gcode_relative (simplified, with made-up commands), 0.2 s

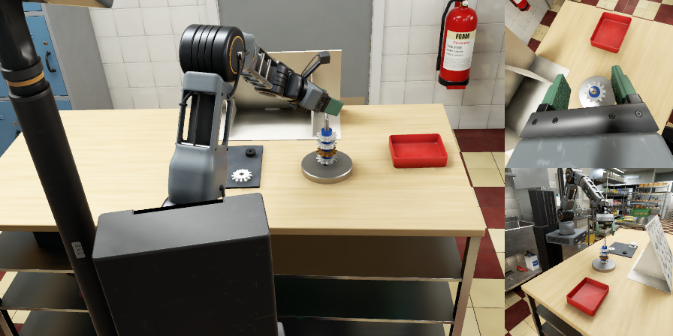R 504 -346 1049, 29 -77 -57, -94 -34 -1, 68. Base. Camera -736 -67 1747, 82 -5 -57, -11 -99 -8

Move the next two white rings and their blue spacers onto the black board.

G91 G1 X0.0 Y0.0 Z-29.1
